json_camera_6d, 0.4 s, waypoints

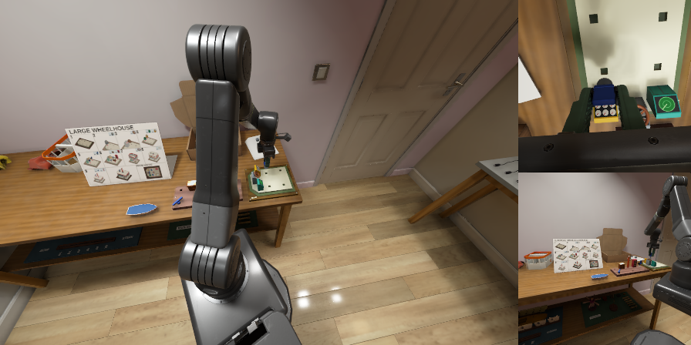R 37 -52 845, -1 66 75, 16 75 -65, 28. Base. Camera 716, 0 -65 -76
{"arm": {"position": [0.037, -0.052, 0.845], "rotation": [0.987, -0.118, 0.110, 0.161, 0.745, -0.647], "gripper": 0.028}, "base": [0.000, 0.000, 0.000]}

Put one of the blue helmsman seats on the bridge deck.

{"arm": {"position": [0.039, -0.032, 0.869], "rotation": [0.987, -0.122, 0.106, 0.162, 0.749, -0.642], "gripper": 0.001}, "base": [0.000, 0.000, 0.000]}
